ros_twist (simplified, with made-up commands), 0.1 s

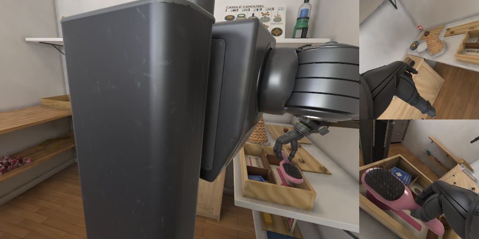R 515 -184 96, -7 -9 -99, -35 93 -6, 16, tips 13 23 105, 17 51 106, 3 52 104, -10 52 102, -23 48 92. L 499 222 279, 0 0 -100, -99 11 0, 61, tips 13 10 103, 13 -89 104, 5 -37 62, -8 -34 55, -18 -33 50. Base. Camera -268 -187 422, 80 53 -27, 56 -83 4

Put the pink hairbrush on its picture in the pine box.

right_twist: {linear: {x: -0.001, y: 0.003, z: -0.099}, angular: {x: -0.08, y: 0.05, z: 0.02}}
right_gripper: {position: 0.001}
right_thumb: {thumb_x: 0.000, thumb_y: 0.000, thumb_z: 0.000}
right_index: {index_x: 0.000, index_y: 0.000, index_z: 0.000}
right_middle: {middle_x: 0.000, middle_y: 0.000, middle_z: 0.000}
right_ring: {ring_x: 0.000, ring_y: 0.000, ring_z: 0.000}
right_little: {little_x: 0.000, little_y: 0.000, little_z: 0.000}
left_twist: {linear: {x: 0.001, y: 0.003, z: -0.001}, angular: {x: 0.00, y: 0.00, z: 0.00}}
left_gripper: {position: 0.060}
left_thumb: {thumb_x: 0.000, thumb_y: 0.000, thumb_z: 0.000}
left_index: {index_x: 0.000, index_y: 0.000, index_z: 0.000}
left_middle: {middle_x: 0.000, middle_y: 0.000, middle_z: 0.000}
left_ring: {ring_x: 0.000, ring_y: 0.000, ring_z: 0.000}
left_little: {little_x: 0.000, little_y: 0.000, little_z: 0.000}
cmd_vel: {linear: {x: 0.000, y: 0.000}, angular: {z: 0.00}}
